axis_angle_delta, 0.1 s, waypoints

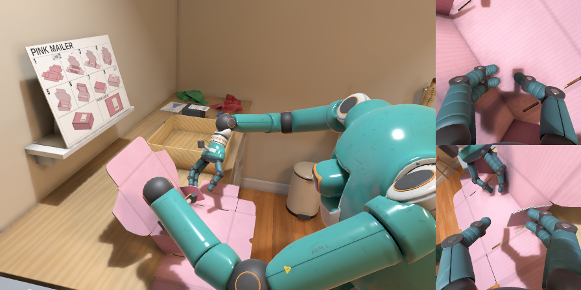R 508 -110 92, 16 71 -69, 83 -47 -29, 61, tips 0 -39 145, 12 40 147, -12 38 147. L 518 52 20, -17 -41 -89, -79 60 -12, 25, tips 0 18 142, 12 -26 147, -12 -22 144. Base. Camera 347 684 635, 13 -89 -44, -98 -18 7

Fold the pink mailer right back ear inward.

right position: 1.1 3.1 -1.6; rotation: -0.57 -0.35 0.74 18.2; gripper: 6.0; thumb: 0.0 0.0 0.0; index: 0.0 -0.4 0.0; middle: 0.0 -0.1 0.0
left position: -0.3 0.5 -1.5; rotation: 0.59 0.78 0.22 1.8; gripper: 3.6; thumb: 0.0 0.9 0.3; index: 0.0 0.0 0.0; middle: 0.0 -0.3 0.2
base: 0.0 0.0 0.0
